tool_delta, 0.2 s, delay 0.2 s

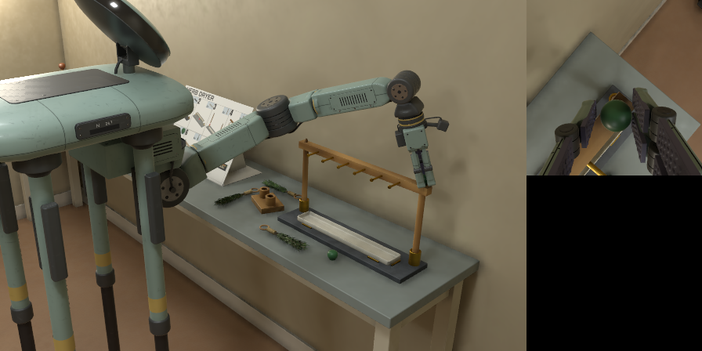R 421 616 1426, 30 95 -4, -15 1 -99, 36. Base. Camera 892, 0 40 92, 100 -1 0

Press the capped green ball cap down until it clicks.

R499500487500500500501 B500500500
